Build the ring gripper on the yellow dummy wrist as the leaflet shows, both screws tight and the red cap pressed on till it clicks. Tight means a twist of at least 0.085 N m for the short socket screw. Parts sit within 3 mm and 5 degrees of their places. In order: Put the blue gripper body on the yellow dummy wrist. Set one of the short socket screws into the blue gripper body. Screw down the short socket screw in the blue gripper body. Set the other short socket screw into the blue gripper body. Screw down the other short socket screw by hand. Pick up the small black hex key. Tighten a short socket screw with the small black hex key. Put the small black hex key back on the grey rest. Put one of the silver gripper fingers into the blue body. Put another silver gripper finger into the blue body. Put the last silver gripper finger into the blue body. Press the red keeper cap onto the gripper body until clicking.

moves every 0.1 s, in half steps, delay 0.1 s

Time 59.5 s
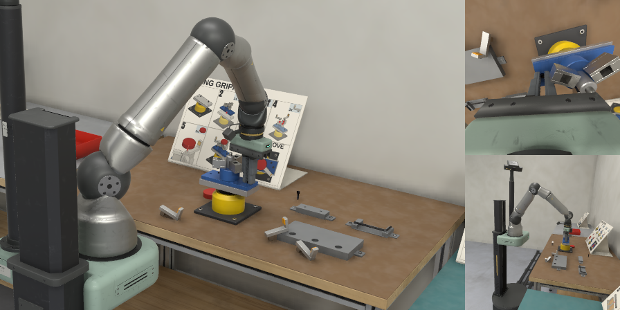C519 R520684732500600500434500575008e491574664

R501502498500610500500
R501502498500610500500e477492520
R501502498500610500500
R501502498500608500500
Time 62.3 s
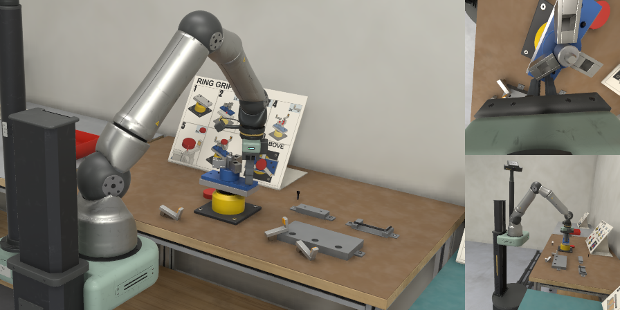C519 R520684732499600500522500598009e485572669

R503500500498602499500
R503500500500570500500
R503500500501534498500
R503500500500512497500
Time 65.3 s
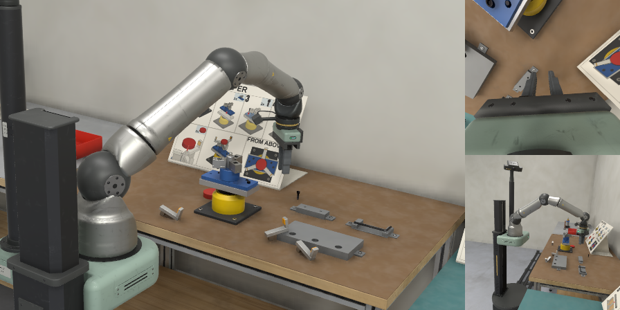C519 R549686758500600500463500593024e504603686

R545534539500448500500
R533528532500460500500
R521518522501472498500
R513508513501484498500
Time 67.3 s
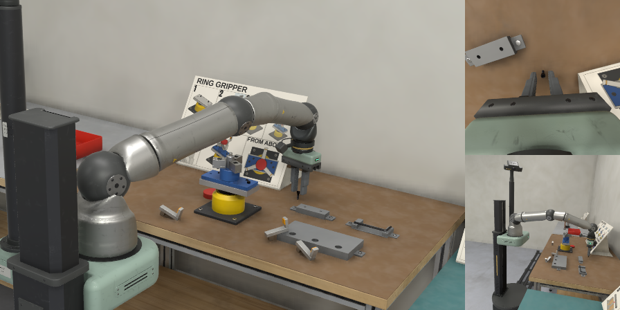C519 R559704768500600500428500570024e507627696

R500500500500500500476
hold
hold
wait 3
R494484498500494500500
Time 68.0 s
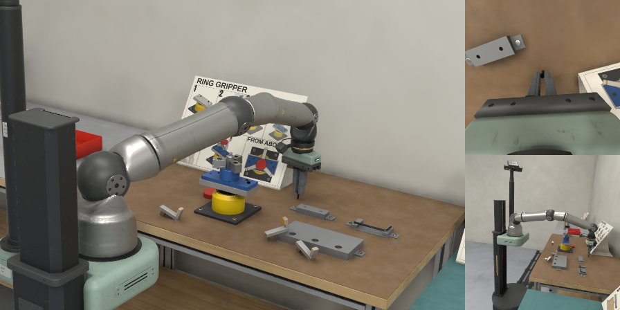C519 R559704768500600500428500570008e507627696

R484464495500486500500
R463448488500468500500e499428469
R440442482500448500500e500410456
R428436478500438500500
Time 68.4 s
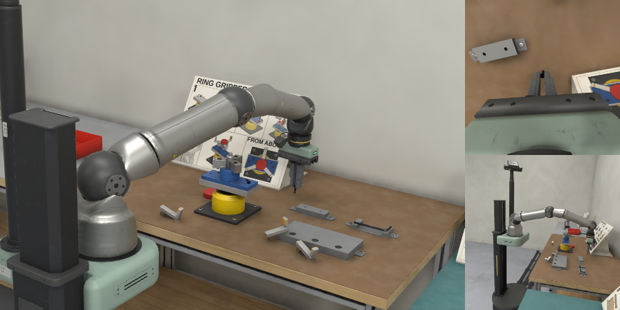C519 R555698767500600500420500560008e507618692

R425434478499434502500
R424434480499432502500
R425434478499432502500
R424432477499434502500
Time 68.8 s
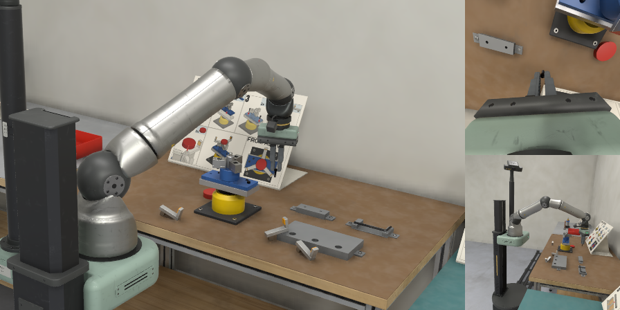C519 R536682761501600500400501507008e503594680

R425434478499434502500
R425434478499434502500e481450457
R425434478499434502500
R425436478499434502500
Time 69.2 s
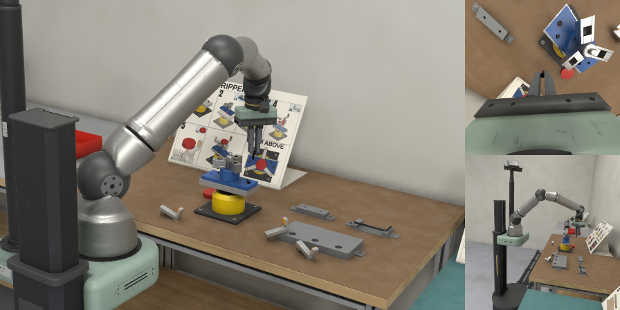C519 R520667756501600500409501458008e498582671

R425442478500432503500
R425458478500432503500
R427482479500436500500
R437526483500446500500e501496486
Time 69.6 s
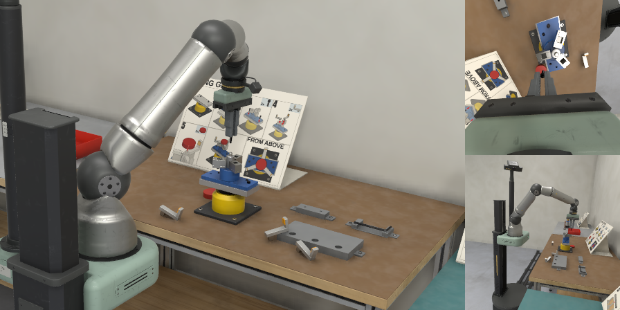C519 R505657752500600500438500422008e493576665

R453564485499456502500e518514499
R475574493499474502500e521520509
R488562498500490500500e516518513
R496544499
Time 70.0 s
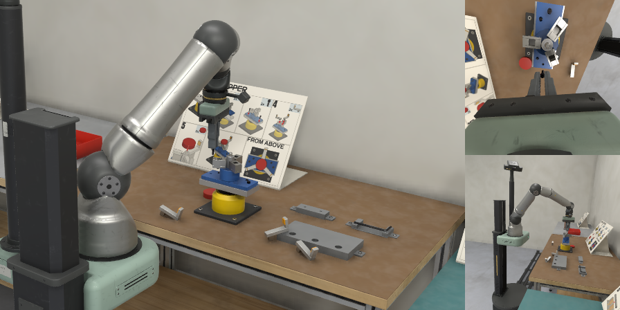C519 R494669749500600500467500406008e496578665

R498528499
R500514500
R502506501
hold
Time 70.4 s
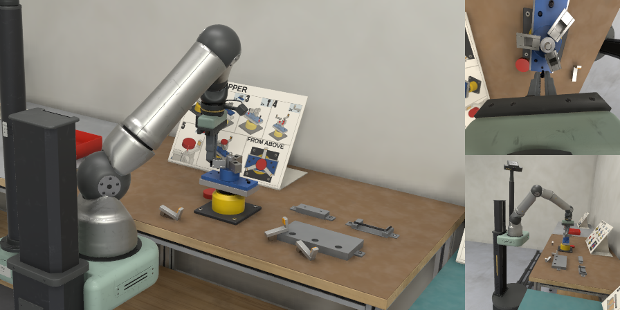C519 R494674749500600500467500406008e497579666

R500500500
hold
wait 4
R500504500
R500508500503500500500
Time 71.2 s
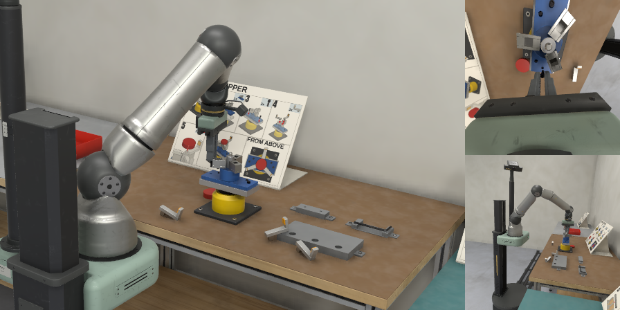C519 R494674749500600500467500406008e497579666

R500510500
R498510499
R499512502503500500500
R499512502
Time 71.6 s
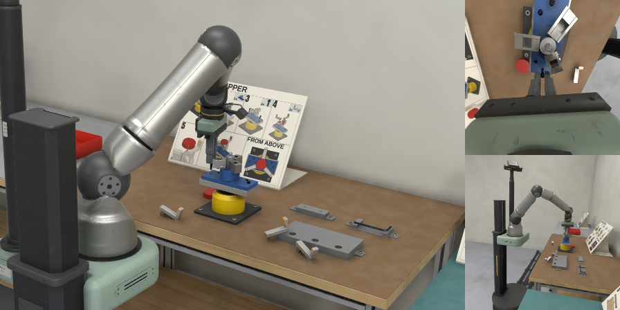C519 R494677749500600502467502406008e497580666

R500512500
R500512500501500498500
R500510500
R500508500
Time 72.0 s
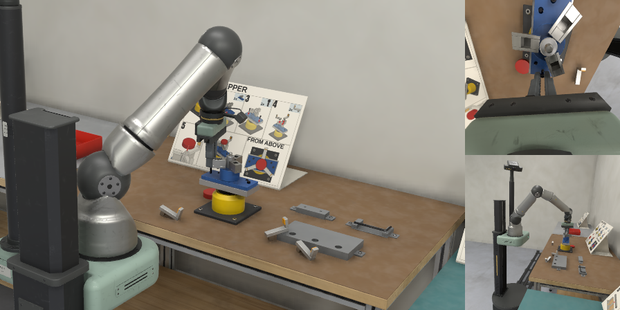C519 R494679749501600503467503406008e498580666

R500510500
R500510500
R500510500
R500510500
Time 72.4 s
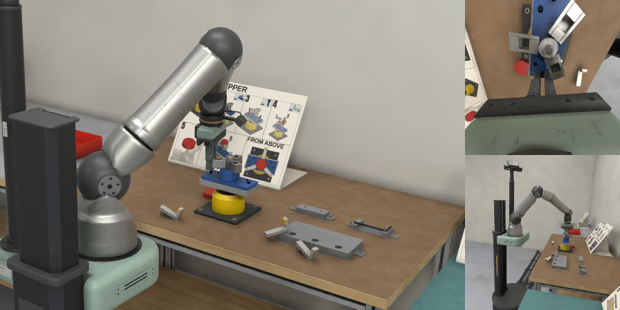C519 R494682749501600503467503406008e498581667

R500510500
R500510500
R500510500
R500500500
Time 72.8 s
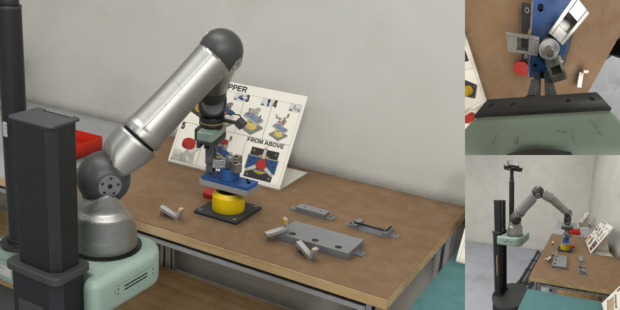C519 R494683749501600503467503406008e498582668

hold
hold
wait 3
R500500500500500500510
R500500500500500500507
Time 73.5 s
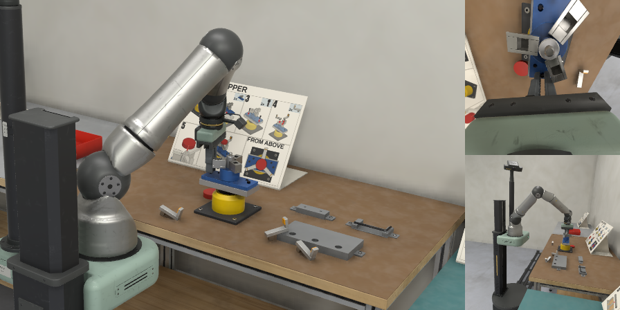C519 R494683749501600503467503406008e498581668

hold
hold
hold
R503504500496500502500
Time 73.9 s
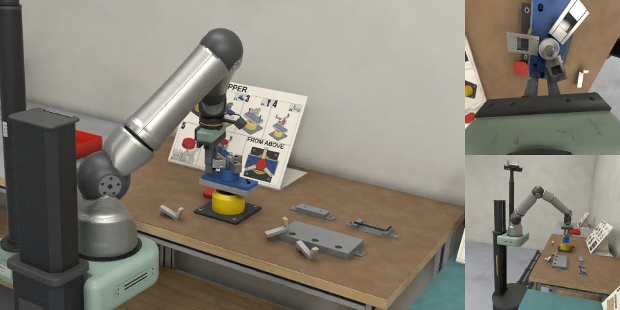C519 R494683749501600503467503406015e498581668

R503508500495500503500
hold
R501502498
hold
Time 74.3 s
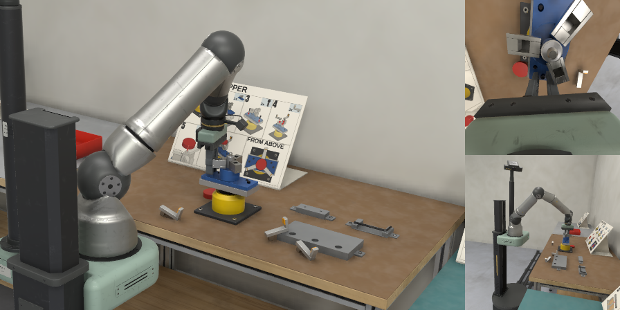C519 R494684749500600500467500406015e499583669

R501500498498514499485
R501500498498556499500
R500500500500592500500
R499500502500606500500
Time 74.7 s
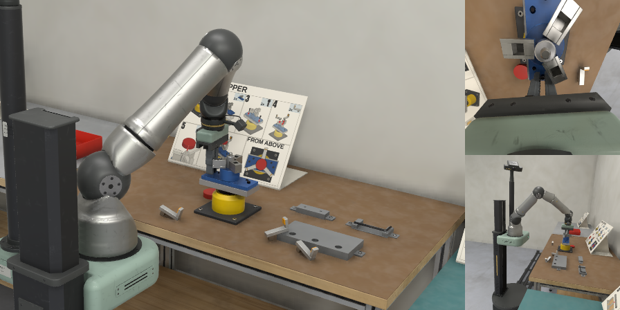C519 R494684749500600500450500413009e497581670

R500500503500608500500e467480512
R500500503501608498500
R500500503501608498500
R502500504500610500500
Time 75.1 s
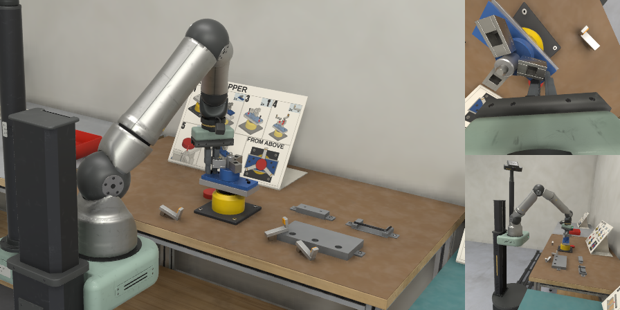C519 R494684748500600500403500477008e489577673

R503500503500598500500
R503500503501562498500e485494506
R503500503501514498510
R503500503501454498507
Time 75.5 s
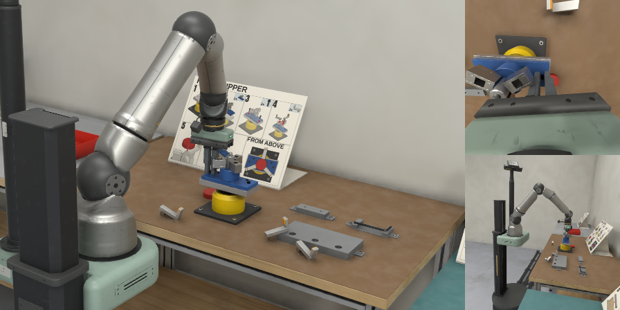C519 R494684748500600500410500544008e483574675

R502500501500410500500
R500500500500394500500
R500500500500390500500
R498500499500390500500e540522486
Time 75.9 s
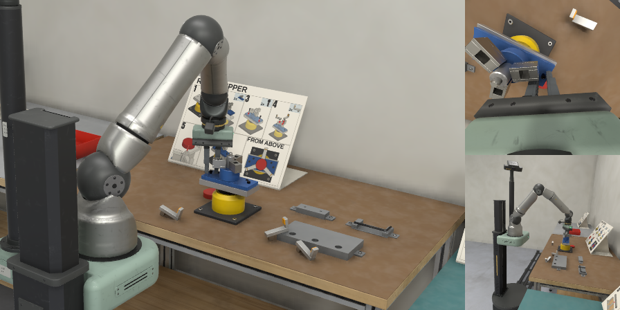C519 R494684749500600500400500490015e488576673

R500500500500392500500
R502502501500392500500
R499500502502404501500
R499502502502438501500
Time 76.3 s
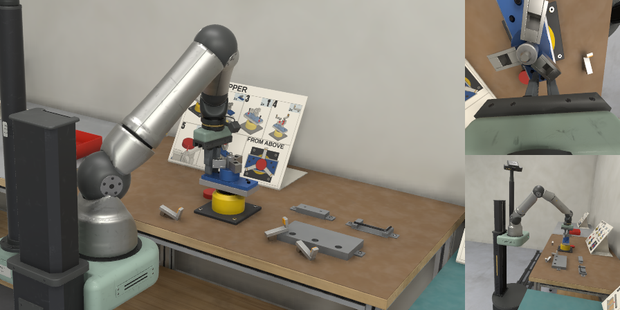C519 R494684749500600500448500415015e497582669

R500500500500486500485
R500500500498546499500e489492504
R500500500500590500500
R500500500500606500500
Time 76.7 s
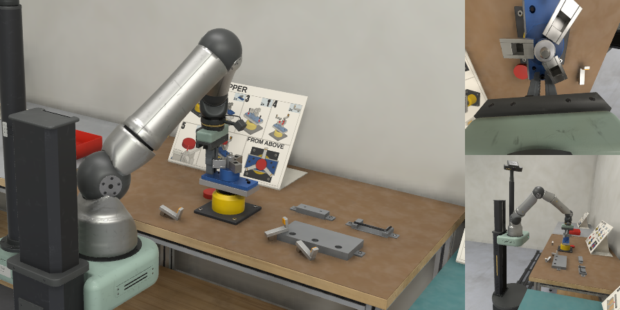C519 R494684749500600500450500413009e497582670

R502500501500610500500
R502500501500610500500
R502500501498608499500e467484515
R502500501498608499500
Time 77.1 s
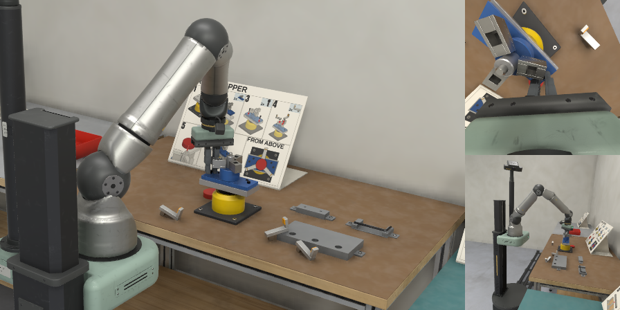C519 R494684749500600500402500478009e489576673

R503500503500598500500
R503500503501562498500
R503500503501514498510
R503500503501456498506
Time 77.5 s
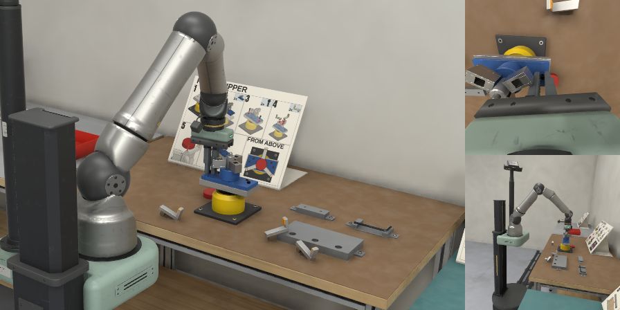C519 R494684749500600500410500543009e483574675

R503500500500410500500
R501500498500392500500e538518485
R500502500500390500500
R500502500500392500500
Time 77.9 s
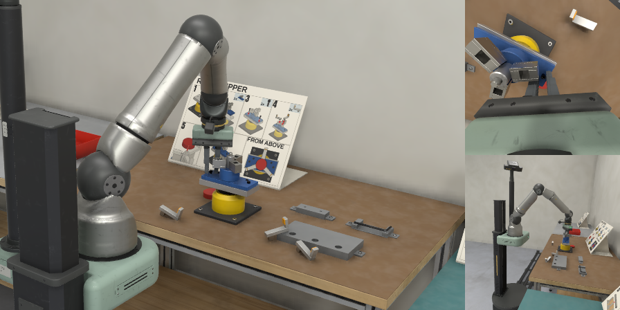C519 R494684749500600500402500480015e490577672

R499500502500392500500
R500500500500392500500e540524486
R500500500500404500500
R501500498500438500500
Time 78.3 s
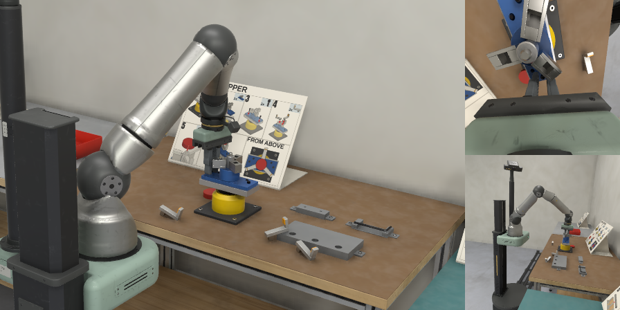C519 R494684749500600500448500415015e498582670

R500500500500484500485
R500500500500546500500
R500500500500592500500
R499500502500606500500e468480511
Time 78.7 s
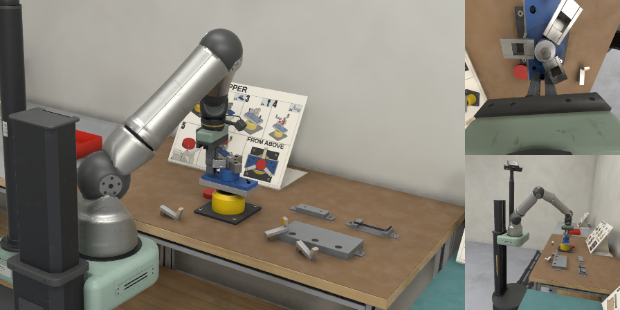C519 R494684749500600500450500413008e497581670

R500500503500608500500
R500500503500610500500
R500500503501610498500
R503500503501608498500
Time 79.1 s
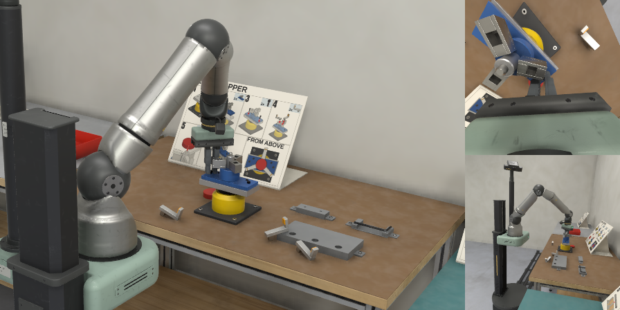C519 R494684748500600500401500488008e487576673

R503500503500596500500e473490511
R503500503500562500500
R503500503501516498510
R503500503501456498507
